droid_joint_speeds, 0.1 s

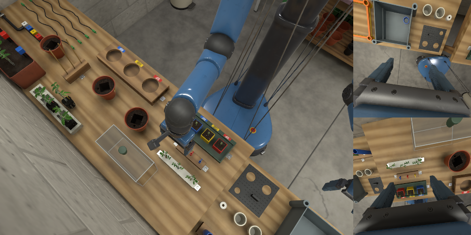R joints -1 31 83 -1 -110 -165, 619 -207 1068, 6 -2 -100, -24 -97 0, 90. L joints 17 20 93 1 -112 147, 532 353 1032, 2 -1 -100, -27 -96 0, 94. Torso joints 831. Base. Camera 801 -111 1790, -34 -17 -93, -46 89 0

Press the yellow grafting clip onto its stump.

[-0.08, -0.69, 0.31, -0.14, 0.88, 0.16, 0.46, -0.02, 0.03, -0.06, -0.01, 0.02, 0.01, 0.00, 0.001, 0.000, 0.000, 0.00]
